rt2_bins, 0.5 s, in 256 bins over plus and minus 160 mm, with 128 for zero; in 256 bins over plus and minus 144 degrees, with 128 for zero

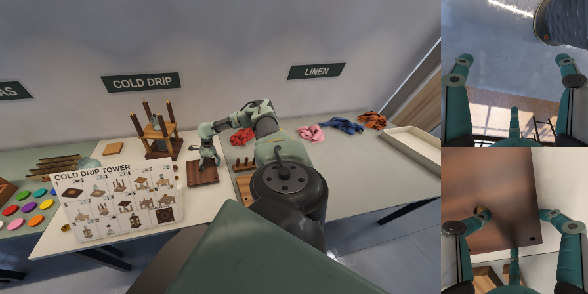R 436 -499 30, 0 4 -100, -1 -100 -4, 89, tips 0 -51 147, 47 27 147, -46 26 147. L 95 539 373, 0 0 -100, 0 -100 0, 142, tips 0 82 147, 71 -41 147, -71 -41 147. Base. Head -57 43. Camera 70 -69 695, 40 -61 -69, -84 -55 0

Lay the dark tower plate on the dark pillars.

0 128 128 141 128 128 128 131 128 141 125 109 117 123 147 117 123 128 128 128 128 128 128 0 128 128 128 128 128 128 128 128 128 128 128 128 128 128
